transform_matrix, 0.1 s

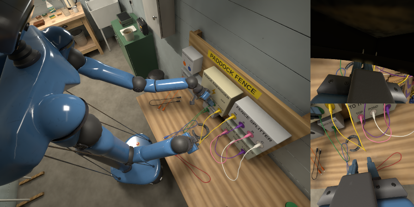R 474 -322 221, 48 12 -87, 0 -99 -14, 30. L 721 -147 190, 44 -45 -78, 0 -87 50, 11. Base. Camera 277 -511 1024, 12 55 -83, 90 -42 -15
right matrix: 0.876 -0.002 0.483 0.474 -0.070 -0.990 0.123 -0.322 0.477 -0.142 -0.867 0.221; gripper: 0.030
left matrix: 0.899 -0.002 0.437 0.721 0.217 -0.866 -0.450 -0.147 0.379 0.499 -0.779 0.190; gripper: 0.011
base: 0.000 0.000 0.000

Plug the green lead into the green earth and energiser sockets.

right matrix: 0.876 -0.002 0.482 0.475 -0.071 -0.990 0.124 -0.322 0.477 -0.142 -0.867 0.221
left matrix: 0.899 -0.001 0.437 0.721 0.217 -0.867 -0.449 -0.147 0.379 0.499 -0.779 0.190; gripper: 0.000
